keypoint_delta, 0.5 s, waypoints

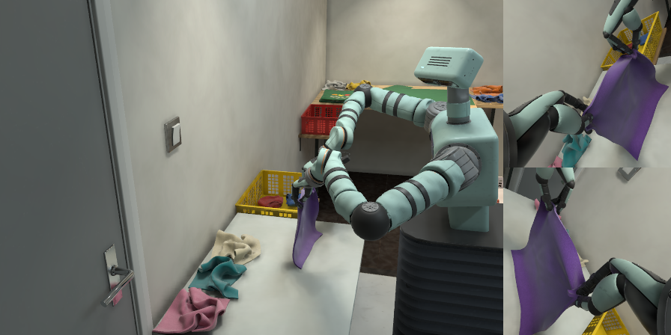R 184 684 1567, -8 100 -1, -99 -8 -13, 0, tips 10 25 104, 17 36 103, 6 39 106. L 136 667 1383, -3 100 4, 74 5 -67, 0, tips 18 -51 98, 19 -63 108, 4 -37 102. Base. Camera 997, -1 36 93, 100 3 0

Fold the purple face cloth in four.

R466538511502501500493500501t505522492i499490495m498492495 L455541505511499515511499514t497495497i499510499m500502499 B500500500
